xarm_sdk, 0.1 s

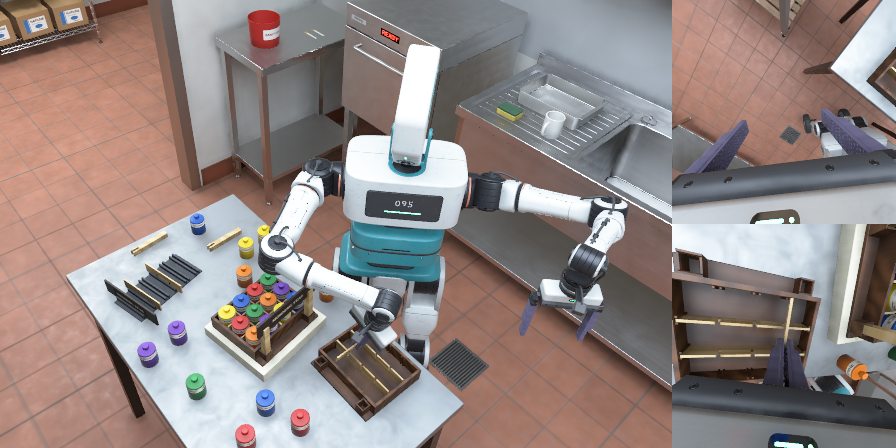R 393 -89 70, -22 -22 -95, -66 -68 31, 3. L 432 378 249, 0 0 -100, -1 -100 0, 128. Base. Camera 1325 -121 1406, -72 -4 -69, -9 100 4
right.set_servo_cartesian([393.4, -89.0, 69.8, 161.8, 0.3, -44.4])
right.set_gripper_position(21)
left.set_servo_cartesian([432.4, 378.3, 248.6, 179.9, -0.1, -0.5])
left.set_gripper_position(850)
base.move(0.0, 0.0, 0.0)

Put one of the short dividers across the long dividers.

right.set_servo_cartesian([394.2, -88.4, 68.1, 161.9, 0.3, -44.4])
right.set_gripper_position(2)
